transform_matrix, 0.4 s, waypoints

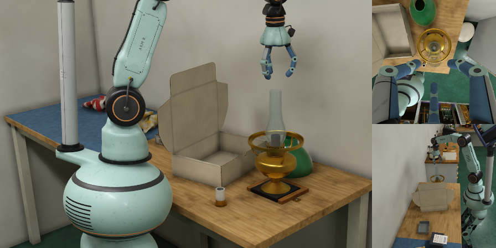R 369 -295 1198, 0 0 -100, -54 -84 0, 62, tips 0 -39 147, 34 20 146, -34 20 146. Base. Camera -1085 -1191 1592, 71 63 -31, 65 -76 -5
matrix: 0.839 -0.544 0.003 0.369 -0.544 -0.839 -0.003 -0.295 0.004 0.001 -1.000 1.198; gripper: 0.062; thumb: 0.000 -0.039 0.147; index: 0.034 0.020 0.146; middle: -0.034 0.020 0.146
base: 0.000 0.000 0.000

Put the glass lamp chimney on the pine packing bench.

matrix: 0.840 -0.543 0.003 0.368 -0.543 -0.840 -0.002 -0.295 0.003 0.001 -1.000 1.148; gripper: 0.058; thumb: 0.000 -0.036 0.146; index: 0.031 0.018 0.147; middle: -0.031 0.018 0.146
